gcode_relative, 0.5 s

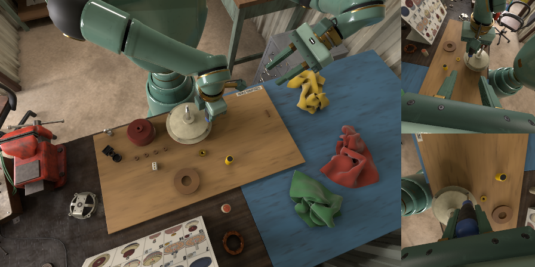R 487 55 215, 0 1 -100, 99 10 0, 29. L 501 237 360, -1 -71 -70, -100 1 0, 45. Base. Camera 770 -78 801, -36 13 -93, 34 94 0

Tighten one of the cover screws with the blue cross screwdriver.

T1 G91 G1 X-1.8 Y1.0 Z11.2 A-0.2 B-0.1 C30.0 S18.9
